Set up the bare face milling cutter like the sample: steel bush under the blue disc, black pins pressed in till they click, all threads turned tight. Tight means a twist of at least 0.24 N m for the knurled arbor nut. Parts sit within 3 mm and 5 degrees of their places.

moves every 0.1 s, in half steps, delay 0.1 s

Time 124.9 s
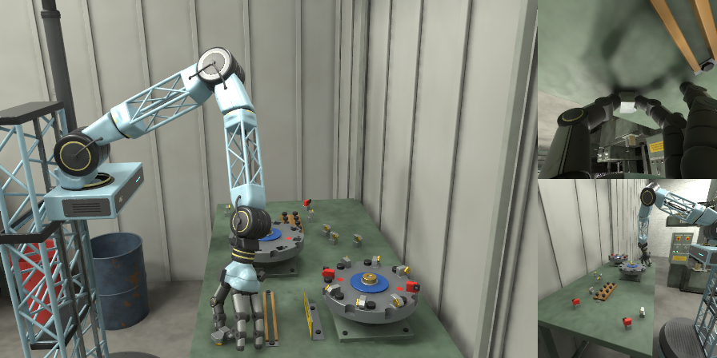C517 R468676498475591467568493427021t500477675i530594676m500522678r470595676e465520590

Rt500492500i500510495m500507499r500510495
Rt500490501i500519489m500508500r500517491
Rt500489501i500520488m500505500r500517490
Rt500490501i500519487r500516489
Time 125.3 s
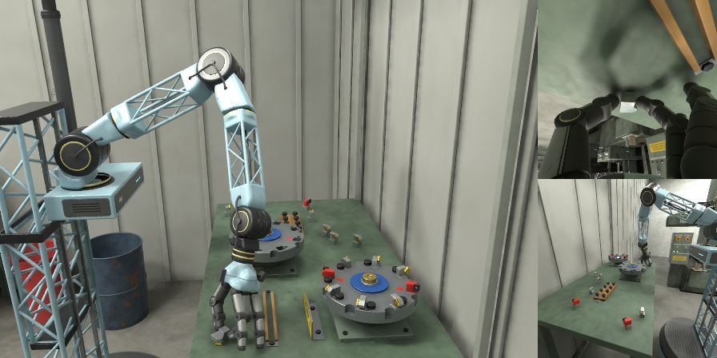C517 R468676498475591467568493427031t500473675i530603672m500527678r470603672e465520590

Rt500492501i500513491r500514489
Ri500508493r500511492
Rt500495501i500504497r500507495
Rt500496501i500501499
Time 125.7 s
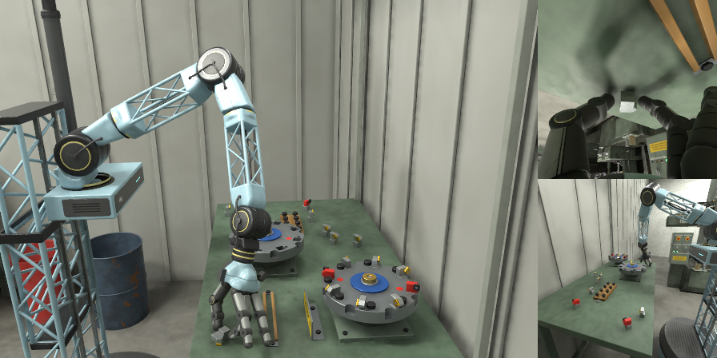C517 R468676498475591467568493427039t500466675i530623658m500529678r470622659e465520590

Ri500504496
Rt500498502i500503498
Ri500503497
Rt500499502i500502498
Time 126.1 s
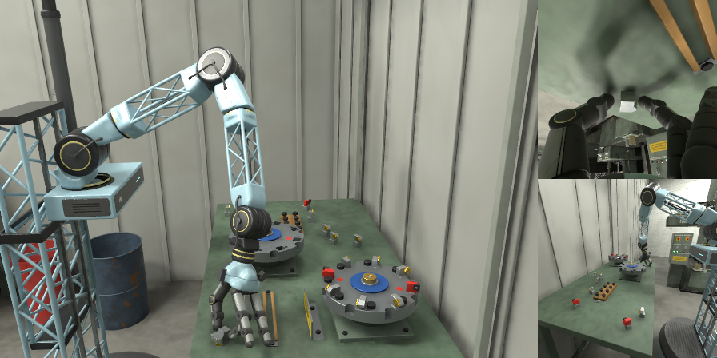C517 R468676498475591467568493427040t500466676i530624658m500529678r470624657e465520590

R500500500
R498488500t500499501r500500499
R498472498503500496500t500495500m500504500
R495454495510500489500t500498499r500501499
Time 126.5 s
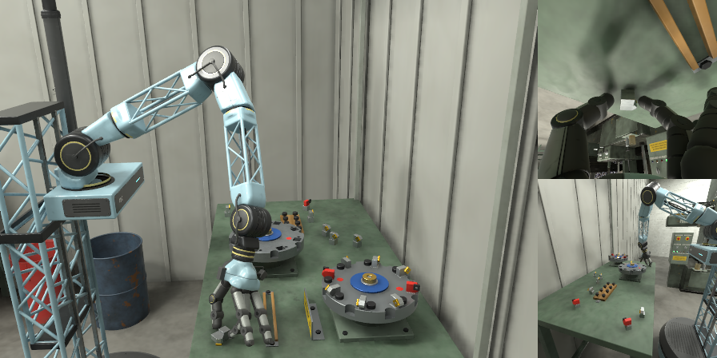C517 R468673498475591468568493427042t500464677i530625657m500529678r470623658e463517589

R491450493516500484500t500500499
R489460490519502478500t500502499e437418415
R491474491521502477500e436432409
R491480491521500477500e433442402
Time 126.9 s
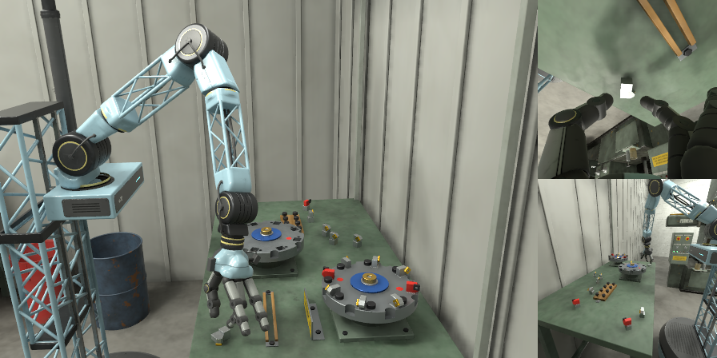C517 R467664497489597480567492426045t500464676i530625657m500533678r470625657e451501573

R491482491521500477500e431448402
R491486491521500477500e430458404
R493490491521500479500e432468406
R491492491521502479500e433476410
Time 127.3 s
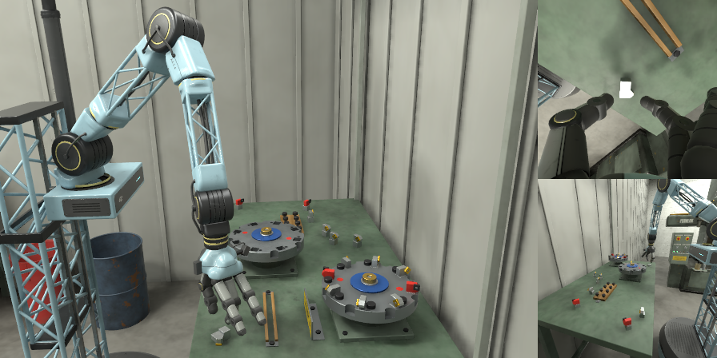C517 R466661496503600492566492425045t500464676i530625657m500533678r470625657e440493558

R491492491519502476500e435482416
R491494493519500476500e436490419
R491496491522500475500e441498417
R491500489524500473500e446506420
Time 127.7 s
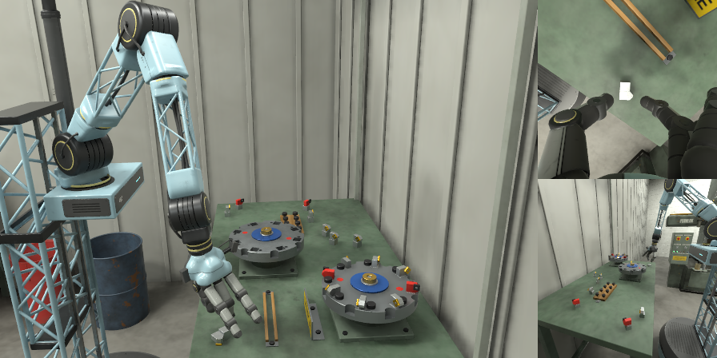C517 R465660494519598506564492424045t500464676i530625657m500533678r470625657e427489541

R491502489524502473500e455514427
R491504489526502469500e466528427
R490512486532500460500e481550419
R488522484531500462500e484564411
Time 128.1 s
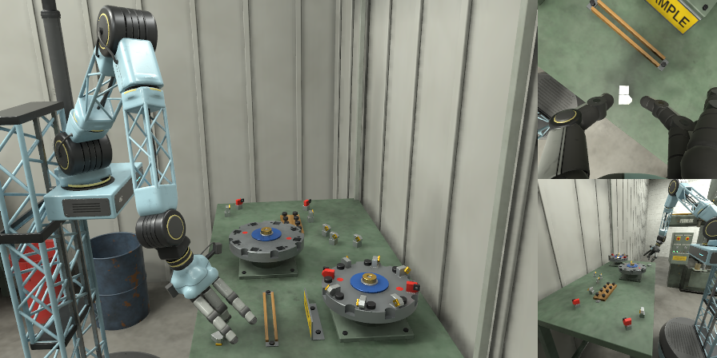C517 R463660493538589523562493422045t500464676i530625657m500533678r470625657e418492526

R490532486522502471500e475560416
R495530493515502482500
R496526499
R500516502
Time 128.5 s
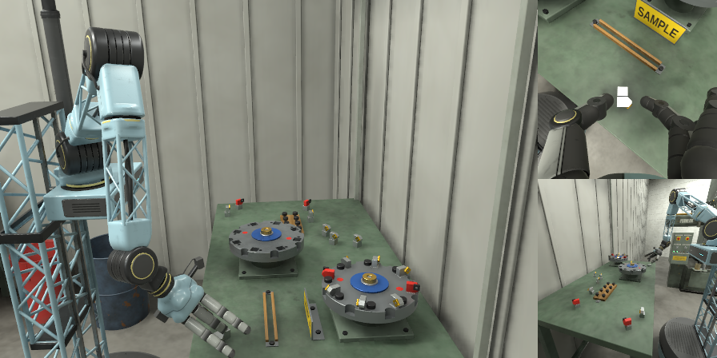C517 R462665491554577535561494421045t500464676i530625657m500533678r470625657e415504511

hold
hold
hold
hold
R500504500
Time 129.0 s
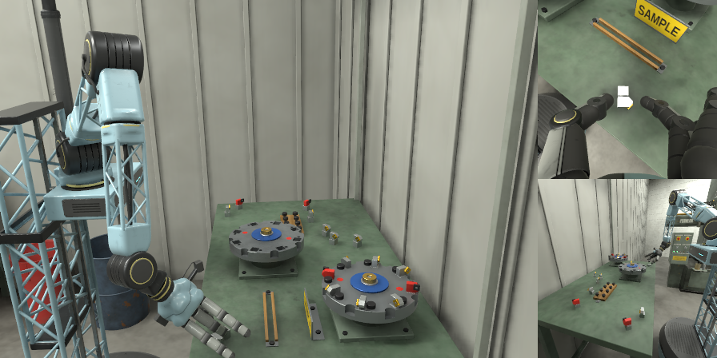C517 R462667491554576535560494421045t500464676i530625657m500533678r470625657e414505509

R502510502
R502520502
R502526502498498500500
R500528500
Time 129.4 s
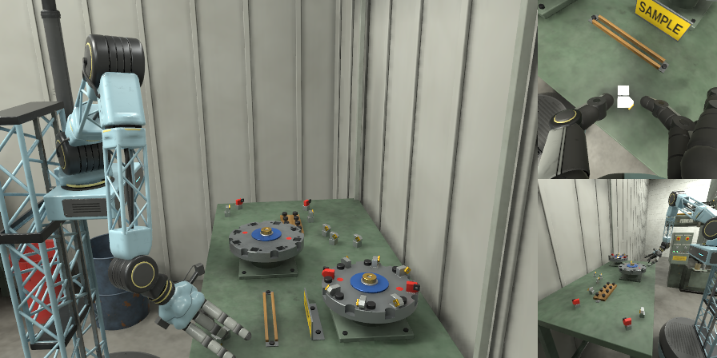C517 R462670491554576535561494421045t500464676i530625657m500533678r470625657e415507508

R500528500t500502500m500499500
R500524502t500505500m500496500
R500520502t500505500
R500512500t500505500m500496500
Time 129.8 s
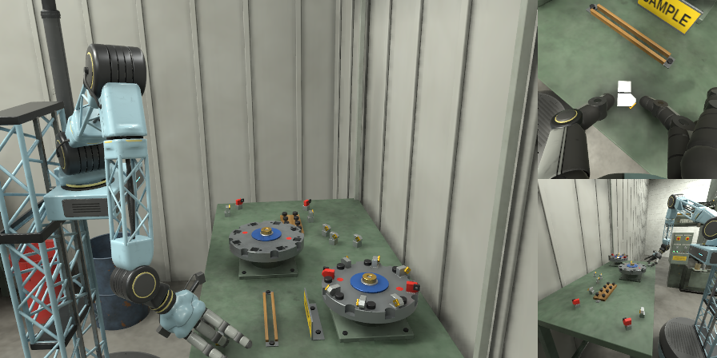C517 R462675492554576535561493421040t500467676i530625657m500531678r470625657e416512505

Rt500505500m500496500
R502510498m500496500
Rt500505500m500496500
Rm500501500
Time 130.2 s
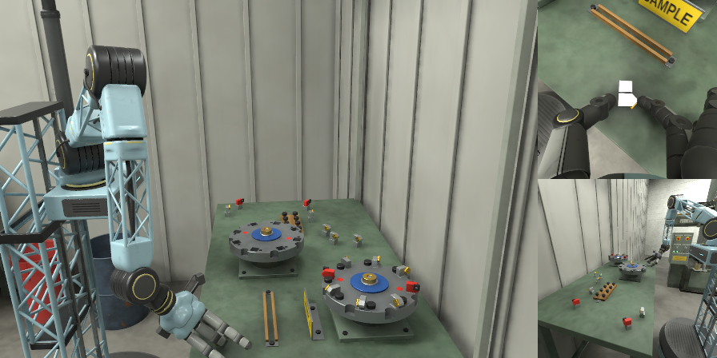C517 R462676492554576536561495421034t500469676i530625657m500527678r470625657e416513504

Rt500505500
Rt500505500
Rt500505500
Rt500506500
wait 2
Rt500506499
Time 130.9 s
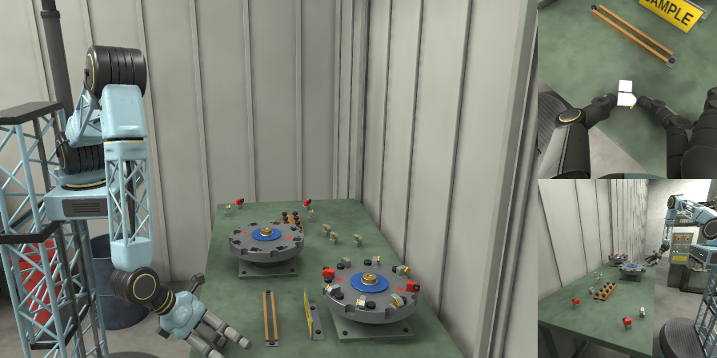C517 R462676492553576537561495421034t500471676i530625657m500528678r470625657e417513504

R505508497t500506498i500498501m500493498r500498501
R505502497t500515495i500494505m500479493r500494505
R503498496t500524490i500493506m500466485r500493506
R502496498t500528488i500492506m500461481r500492506
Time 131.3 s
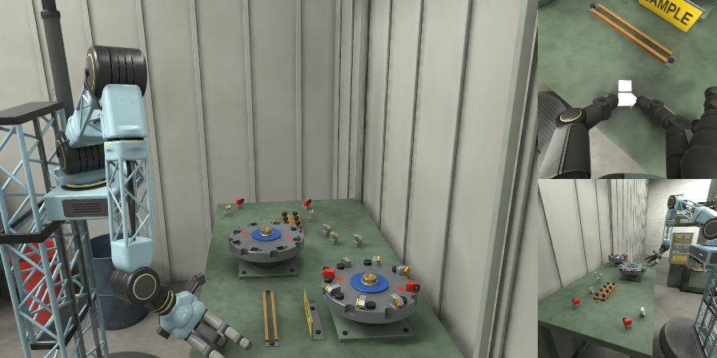C517 R462676491553577536561494421027t500474675i530620660m500524677r470620660e416513505

Rt500526489i500492506m500463482r500492506
Rt500520492i500492506m500470487r500492506
Rt500515495i500492505m500478492r500492505
Rt500511496i500492505m500482494r500492505
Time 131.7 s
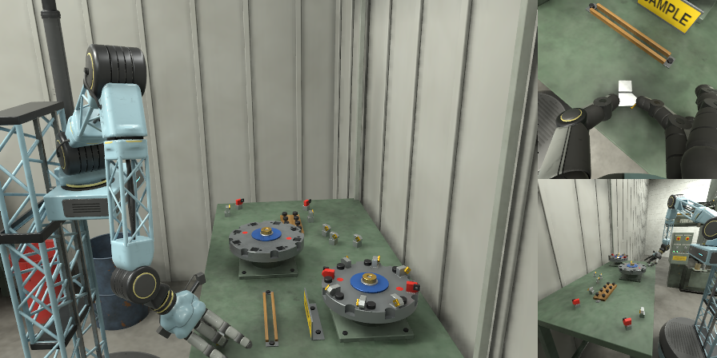C517 R462675491554577535561493421026t500475675i530612667m500525677r470612667e416512505

Ri500492505r500492505
Ri500492505r500492505
R500498502i500492504r500492504
Ri500492504r500492504
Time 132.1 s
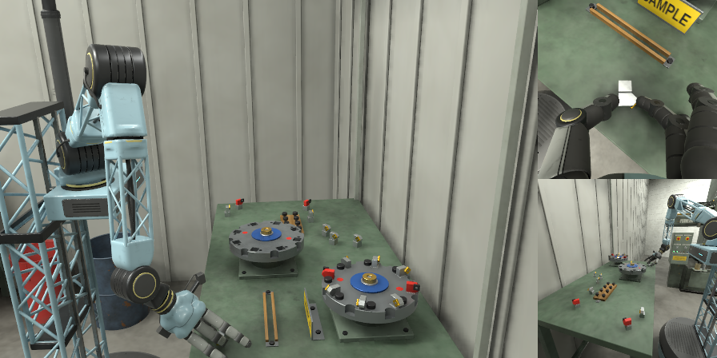C517 R462675491554577535561493421027t500474675i530602673m500525677r470602673e416512505

Rt500513496i500494503m500480493r500494503
Rt500516495i500496502m500476491r500495502
Rt500520493m500470488
R500488500t500523491m500466485
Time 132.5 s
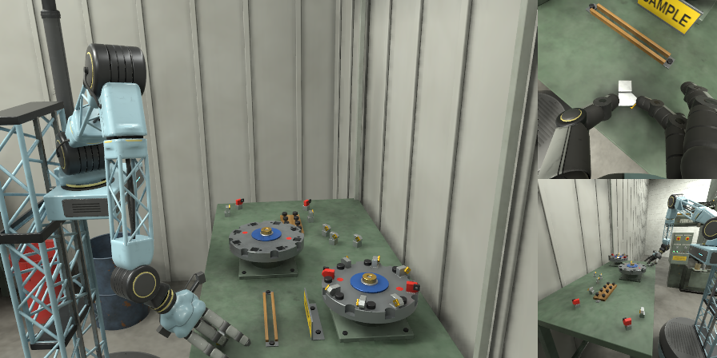C517 R462675491554577535561493421027t500475675i530595676m500525677r470597675e416512505

R500474500t500525490m500462482r500498501
R500456502500500502500t500527488m500460480
R500440502497500506500t500523491i500498501m500465484r500498501
R502442502488500516500t500521492m500468486
